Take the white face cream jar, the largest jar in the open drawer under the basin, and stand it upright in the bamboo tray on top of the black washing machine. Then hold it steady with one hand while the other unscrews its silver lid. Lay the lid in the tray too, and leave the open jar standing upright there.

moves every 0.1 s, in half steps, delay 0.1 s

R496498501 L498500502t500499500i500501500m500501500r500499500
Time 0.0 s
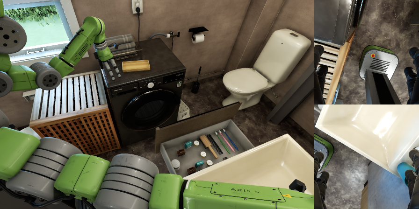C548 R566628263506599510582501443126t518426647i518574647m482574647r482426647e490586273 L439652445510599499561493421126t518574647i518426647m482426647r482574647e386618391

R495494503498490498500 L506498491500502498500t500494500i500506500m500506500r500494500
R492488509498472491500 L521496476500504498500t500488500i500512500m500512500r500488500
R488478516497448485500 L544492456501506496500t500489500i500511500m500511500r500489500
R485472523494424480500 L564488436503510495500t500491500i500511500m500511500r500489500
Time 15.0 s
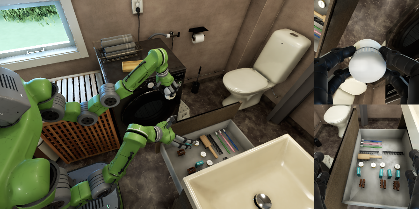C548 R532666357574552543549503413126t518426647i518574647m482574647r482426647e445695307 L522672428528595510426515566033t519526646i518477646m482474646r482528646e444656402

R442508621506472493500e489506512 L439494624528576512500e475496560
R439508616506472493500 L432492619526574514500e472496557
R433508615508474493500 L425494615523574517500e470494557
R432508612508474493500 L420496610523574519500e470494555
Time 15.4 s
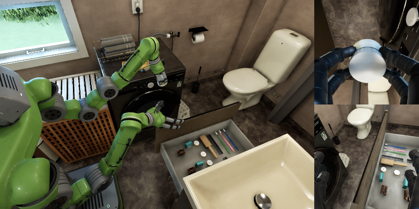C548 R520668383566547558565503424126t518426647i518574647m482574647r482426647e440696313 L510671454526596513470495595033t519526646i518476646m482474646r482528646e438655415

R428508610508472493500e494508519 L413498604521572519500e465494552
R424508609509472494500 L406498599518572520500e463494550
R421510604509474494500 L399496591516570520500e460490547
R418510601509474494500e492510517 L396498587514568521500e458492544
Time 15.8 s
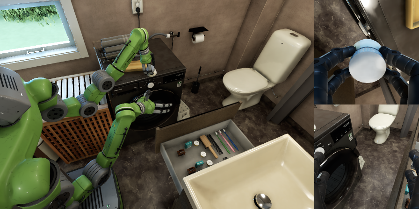C548 R505670407556541572578504437126t518426647i518574647m482574647r482426647e437698319 L493671477521597514523481595033t519526646i518476646m482474646r482528646e431653426

R416508599509474494500 L393500584512566523500e458486542
R412508598509476496500 L391500581510568522500
R411510596511476496500 L394500576508564520500
R409510593511476496500 L404498570506558520500t499486496i501521493m501524492r501477493
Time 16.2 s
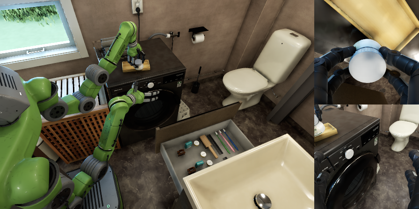C548 R488672429544535583588503452126t518426647i518574647m482574647r482426647e433699325 L470672495513598514568481571033t519526646i518476646m482474646r482528646e421651435

R407510593511476494500 L421498555505548515500
R406510591513476495500 L443498537504534511500
R413510586513478495500 L467498520503520507500
R421508577513480495500 L486496507
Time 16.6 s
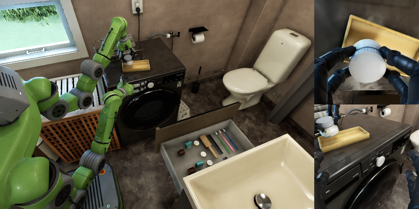C548 R468674450530527591595503468126t518426647i518574647m482574647r482426647e429701332 L454672508507599513590488542033t519526646i518477646m482474646r482528646e415648442

R436506564511484496500
R454504546509488498500
R474500525507492497500
R488498508 Li501521493m501524492r501477493
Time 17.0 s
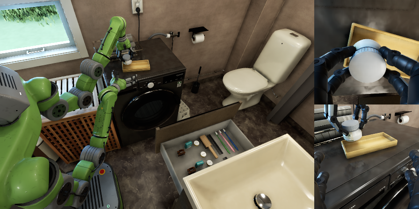C548 R454676464521520596598503478126t518426647i518574647m482574647r482426647e426705341 L452672510506599513591489539033t519526646i518477646m482474646r482528646e414648443

Li501521493m501524492r501477493
Li501521493m501524492r501477493
R501498496 Li501521493m501524492r501477493
Li501521493m501524492r501477493
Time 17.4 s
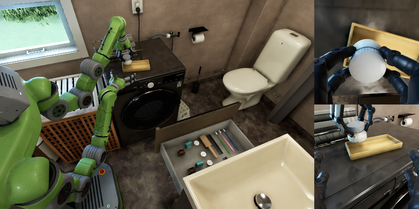C548 R452675466519519596598502480126t518426647i518574647m482574647r482426647e426708343 L452672509506599514591489539033t519526646i518477646m482474646r482528646e414648443

L499496496i501521493m501524492r501477493
L500496492i501521493m501524492r501477493
Li501521493m501524492r501477493
Li501521493m501524492r501477493
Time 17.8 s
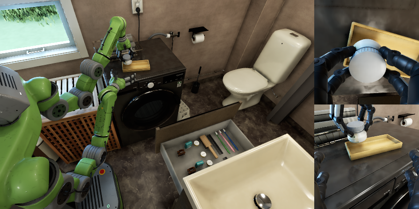C548 R452676466519519596598502480126t518426647i518574647m482574647r482426647e426708343 L452672509506599514591489539033t519526646i518477646m482474646r482528646e414648442

Re506520522 Li501521493m501524491r501477492
Li501521493m501524491r501477493
L498498498500500502500i501521493m501524492r501477493
L503510496495500505500i501521493m501524492r501477493
L505524497489500506500i501521493m501524491r501477493
L505534497487500505500i501521493m501524491r501477493
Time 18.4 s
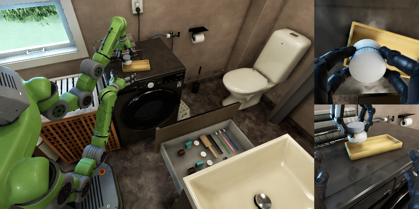C548 R452676466519519596598502480126t518426647i518574647m482574647r482426647e426708343 L453673509504599512592491539033t519526646i518477646m482474646r482528646e415647443

L502534498491500506500i501521493m501524491r501477493
L501526496495500503500i501521493m501524491r501477493
L501514496i501521493m501524491r501476493
L499510496i501521493m501524491r501476493
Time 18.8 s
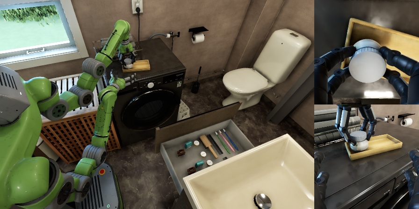C548 R452676466519519596598502480126t518426647i518574647m482574647r482426647e426708343 L454680509500600505592498540033t519526646i518477646m482474646r482528646e417648445

L499510496i501521493m501524491r501476492
Li501521493m501524491r501476492
Li501520493m501523492r501476493
Li501520493m501523492r501476493
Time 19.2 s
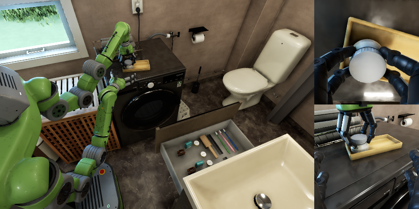C548 R452676466519519596598502480126t518426647i518574647m482574647r482426647e426708343 L454682509500600505592498540033t519526646i518477646m482474646r482528646e417650445

Li501520493m501523491r501476492
Rt500503500i500497500m500497500r500503500 L498500498t499489497i501516495m501518494r501482495
Rt500505500i500495500m500495500r500505500 L498498498t500496499i500505499m500506499r500494499
Lt500501500i500499500m500499500r500501500
Rt500504500i500496500m500496500r500504500 L498496498500500500500t500501500i500499500m500499500r500501500
R498498500t500503500i500497500m500497500r500503500 Lt500502500i500499500m500499500r500501500
R498500512t500502501i500496501m500496501r500504501 L498492498t500502500i500498500m500498500r500502500
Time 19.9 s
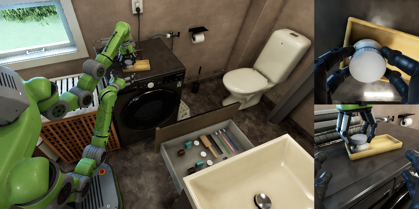C548 R452676466519519596598502480119t518433647i518567647m482567647r482433647e426708343 L454682509500600504592498540037t519528646i518475646m482472646r482530647e417650445

R499502526502502498500t500499500i500500499m500500499r500500499 L498490498t500505500i500493500m500494500r500505500
R498504547t500503501i500494501m500494501r500506501 L498486498t499512500i500485500m500487500r500512500
R497506565503502496500t500515502i500477503m500477503r500523503 L497484495t500513500i500484500m500486500r500512500
R496506579505504497500t500501500i500499500m500499500r500501500 L499476496502502498500t500509500i500489500m500491500r500507500
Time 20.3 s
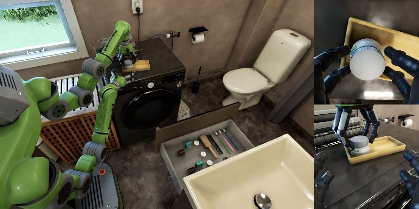C548 R453677473520518596598502479111t518435648i518562648m482562648r482438648e426706347 L454681509500600504592498540056t519537646i518464646m482464647r482538647e417648445

R495508583t500496498i500508498m500508498r500492498 L499468496
R497508583502502498500 L499458496503508496500
R501506582503502496500 L499448496505512495500
R501506576 L499450496505514495500
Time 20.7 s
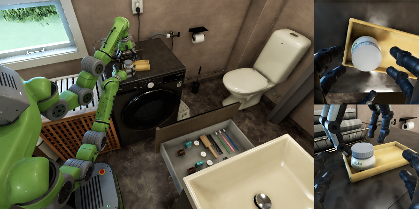C548 R453679491523516596597500477114t518435647i518564647m482564647r482436647e426697358 L454674509502600506593495536070t519543646i518457646m482458646r482542647e416644444

R500504567 L501458496505516497500
R502504551 L499476496
R500502537 L499488496
R500500518
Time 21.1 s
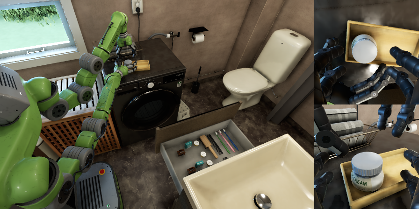C548 R453680505523515596597500477115t518435646i518566647m482566647r482434647e427682368 L454667509505600509596493528070t519543646i518457646m482458646r482542647e416639444

hold
hold
hold
hold
hold
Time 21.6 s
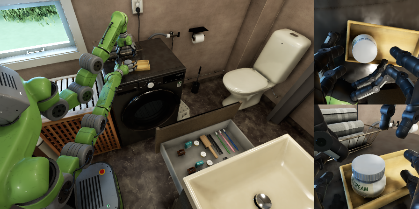C548 R453680507523515596597500477115t518435646i518566647m482566647r482434647e427677370 L454667509505600508596493528070t519543646i518457646m482458646r482542647e416639444

hold
R500498492
R500496490
hold
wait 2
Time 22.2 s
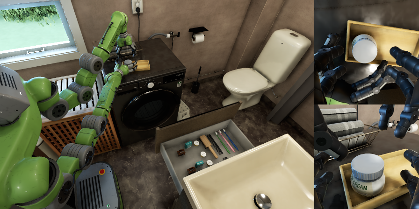C548 R453680506523515596597500477115t518435646i518566647m482566647r482434647e427679370 L454667509505600508596493528070t519543646i518457646m482458646r482542647e416639444

Rt500502501i500499501m500499501r500501501
R499498496t500518506i500495503m500495503r500505503
Rt500546509i500469509m500469509r500531509
Rt500570501i500456509m500456509r500544509
Rt500580482i500455505m500455505r500545505
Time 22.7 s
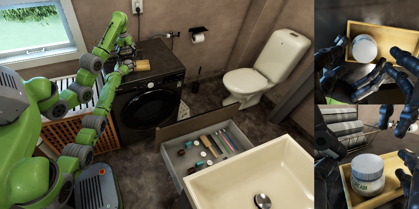C548 R454680506523515596597500477067t518467655i518550653m482550653r482450653e427678370 L454667509505600508596493528070t519543646i518457646m482458646r482542647e416639444

Rt500561474i500466500m500466500r500534500
Rt500530483i500483499m500475498r500523499
Rt500517488i500483499r500524498
Rt500514489i500482499m500474497
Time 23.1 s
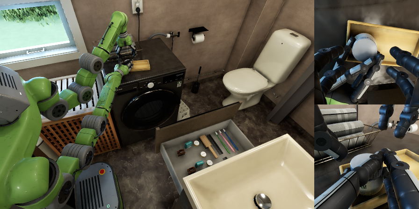C548 R453680506523515596597500477000t518522645i518531658m482533658r482467658e427679370 L454667509505600508596493528070t519543646i518457646m482458646r482542647e416639444

Rt500513490i500485499m500471497r500529496
Rt500515488i500487499m500469496r500527497
Rt500516487m500465494r500530496
Rt500517486m500462493r500533495
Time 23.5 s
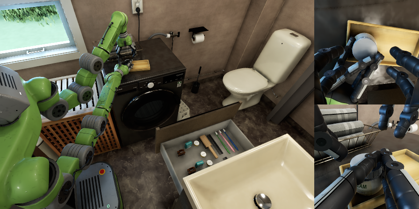C548 R454680506523515596597500477000t518518646i518530658m482532658r482467658e427679370 L454667509505600508596493528070t519543646i518457646m482458646r482542647e416639444

Rt500517486m500461492r500536494
Rt500518484i500490500m500458491r500539493
Rt500517484m500455490r500542492
Rt500519483m500453488r500544490
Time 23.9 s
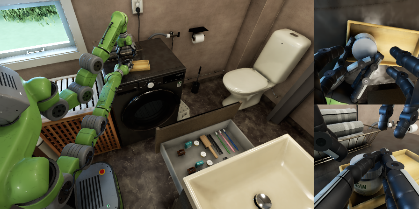C548 R454680506523515596597500477000t518519644i518530658m482532658r482467658e427678370 L454667509505600508596493528070t519543646i518457646m482458646r482542647e416639444

Rt500514486i500492500m500450487r500546489
Rt500514486m500448486r500549488
Rt500512487i500491500m500446484r500552486
Rt500513486m500444482r500554484
Rt500514486m500442481r500556483
Rt500516484i500492500m500440479r500558482
Rt500502495i500513499m500445483r500563478
Rt500483502
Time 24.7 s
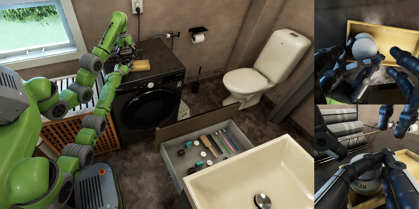C548 R454680506523514596597500477000t518521640i518532658m482531658r482468658e427678370 L454667509505600508596493528070t519543646i518457646m482458646r482542647e416639444

Ri500512499
Rt500483503i500511498
Rt500468511i500510498r500562478
Rt500458512i500510498
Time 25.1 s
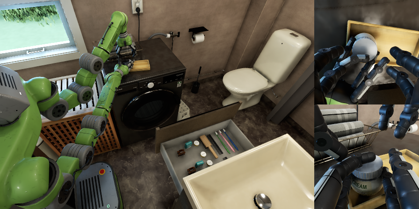C548 R453680506523514596597500477025t518505642i518545657m482532658r482468658e427678370 L454667509505600508596493528070t519543646i518457646m482458646r482542647e416639444

Rt500458508i500510498
Rt500462499i500510498
Rt500466494i500509498
Rt500467491i500509497
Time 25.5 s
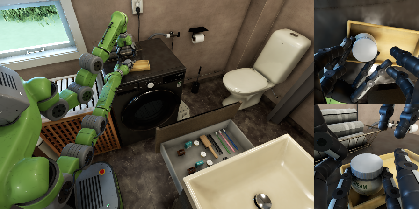C548 R453680506523514596597500477085t518454653i518555655m482532658r482469658e427678370 L454667509505600508596493528070t519543646i518457646m482458646r482542647e416639444

Rt500468487i500509497
Rt500474487i500512496
Rt500481489i500515494
L498502498t500496500i500504500m500504500r500496500
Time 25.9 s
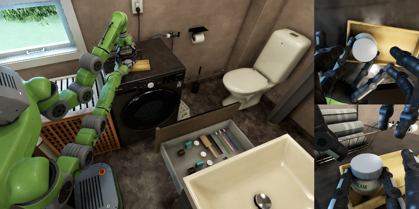C548 R453680506523514596597500477126t518412639i518566652m482532658r482469658e427678370 L454667509505600508596493528070t519543646i518457646m482458646r482542647e416639444

L498516500496502501500t500495500i500505500m500505500r500495500
L500534500493502503500t500495500i500505500m500505500r500495500
L500546502491500504500t500495500i500505500m500505500r500495500
L500546502491500506500t500495500i500505500m500505500r500495500
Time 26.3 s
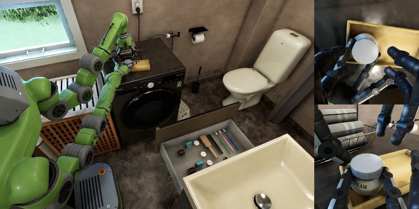C548 R453680506523514596597500477126t518403633i518577647m482532658r482469658e427678370 L454670509504600506596495527061t519538646i518461646m482462646r482538647e416640445

L498538500493500505500t500495500i500505500m500505500r500495500
L499524496495500503500t500495500i500505500m500505500r500495500
L499512496t500495500i500505500m500505500r500495500
Lt500495500i500504500m500505500r500495500
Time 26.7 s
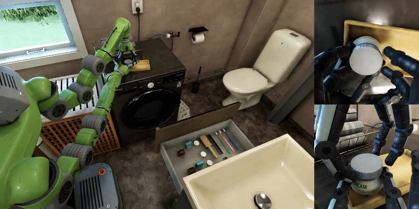C548 R453680506523514596597500477126t518403633i518577647m482532658r482469658e427679370 L454679509501600500596499528049t519532647i518467646m482467647r482533647e417644447

Lt500495500i500504500m500505500r500495500
Lt500495500i500504500m500505500r500494500
Lt500495500i500504500m500499500r500494500
Lt500497500m500505499r500495499
